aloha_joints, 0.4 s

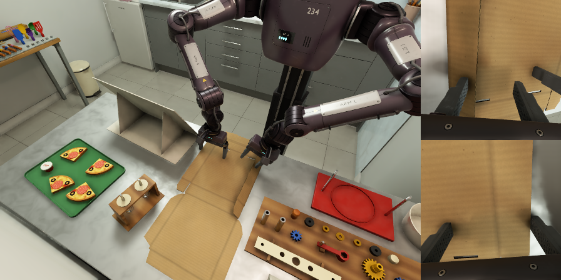R joints 81 29 -117 90 -57 -7 -37, 450 -136 14, 0 2 -100, 13 -99 -2, 104. L joints 83 32 -119 101 -37 -5 -18, 428 32 50, 6 -38 -92, 13 -91 38, 60. Torso joints 860. Base. Camera 966 205 750, -56 -38 -73, -57 82 0
[1.456, 0.565, -2.081, 1.768, -0.640, -0.092, -0.320, 0.55, 1.416, 0.511, -2.050, 1.569, -0.998, -0.129, -0.651, 0.95, 0.860, 0.000, 0.000, 0.000]

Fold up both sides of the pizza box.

[1.504, 0.507, -2.079, 1.766, -0.784, -0.105, -0.236, 0.55, 1.407, 0.491, -2.056, 1.554, -1.008, -0.138, -0.638, 0.94, 0.859, 0.000, 0.000, 0.000]
